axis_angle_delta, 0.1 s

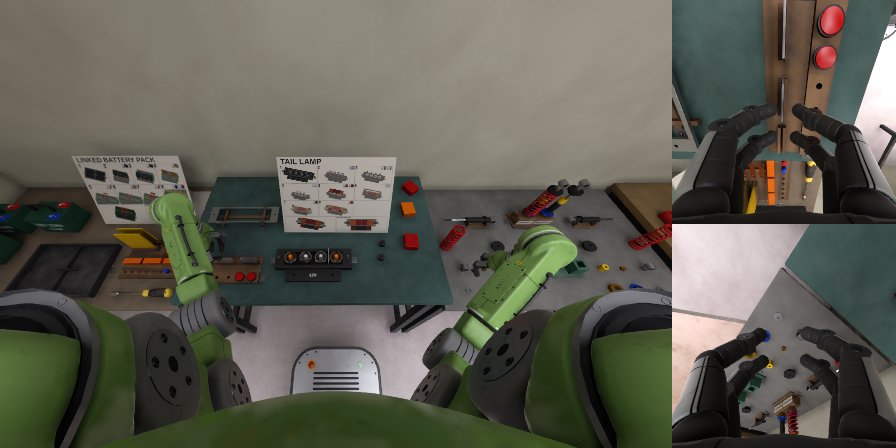R 356 -474 126, 11 -11 -99, 78 63 1, 37, tips 18 -27 147, 18 27 147, -18 27 147, -18 -27 147. L 453 419 88, 0 0 -100, -100 -1 0, 16, tips 19 16 146, 18 -16 147, -18 -15 146, -18 16 146. Base. Head 0 57. Camera 103 0 815, 54 0 -84, 0 -100 0

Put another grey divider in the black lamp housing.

right position: 0.0 0.0 0.0; gripper: 3.7; index: 0.0 0.0 0.0; middle: 0.0 0.0 0.0; ring: 0.0 0.0 0.0
left position: 0.1 -0.2 -0.4; gripper: 1.5; thumb: 0.0 0.0 0.0; index: 0.0 0.1 0.0; middle: 0.0 0.0 0.0; ring: 0.0 0.0 0.0
base: 0.0 0.0 0.0
head: 0.1 -0.1
